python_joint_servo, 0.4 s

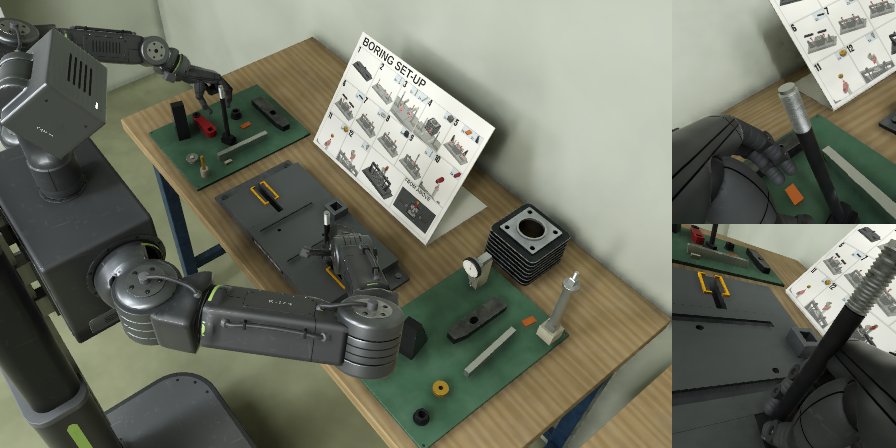R joints 89 50 -119 109 81 -16 20, 469 -93 43, -13 28 -95, 71 70 10, 3, tips 12 31 104, 20 45 105, 5 47 105, -9 36 47, -18 35 43. L joints 103 83 -125 94 124 -26 -17, 507 400 94, 4 -36 -93, -98 15 -10, 32, tips 13 -17 105, 20 -61 106, 5 -62 105, -8 -34 56, -18 -33 50. Torso joints 707. Base. Camera -51 -797 1162, 40 52 -76, 79 -61 0
right.servo_j([1.546, 0.878, -2.074, 1.907, 1.417, -0.286, 0.350])
right.gripper.move(0.003)
right.move_thumb(0.012, 0.031, 0.104)
right.move_index(0.020, 0.045, 0.105)
right.move_middle(0.005, 0.047, 0.105)
right.move_ring(-0.009, 0.036, 0.047)
right.move_little(-0.018, 0.035, 0.043)
left.servo_j([1.797, 1.446, -2.183, 1.648, 2.157, -0.462, -0.291])
left.gripper.move(0.032)
left.move_thumb(0.013, -0.017, 0.105)
left.move_index(0.020, -0.061, 0.106)
left.move_middle(0.005, -0.062, 0.105)
left.move_ring(-0.008, -0.034, 0.056)
left.move_little(-0.018, -0.033, 0.050)
torso.move(0.707)
base.move(0.000, 0.000, 0.000)

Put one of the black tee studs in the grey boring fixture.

right.servo_j([1.545, 0.877, -2.073, 1.907, 1.412, -0.285, 0.354])
right.gripper.move(0.002)
right.move_thumb(0.012, 0.030, 0.104)
right.move_index(0.020, 0.046, 0.105)
right.move_ring(-0.008, 0.036, 0.047)
left.servo_j([1.755, 1.424, -2.200, 1.652, 2.159, -0.388, -0.279])
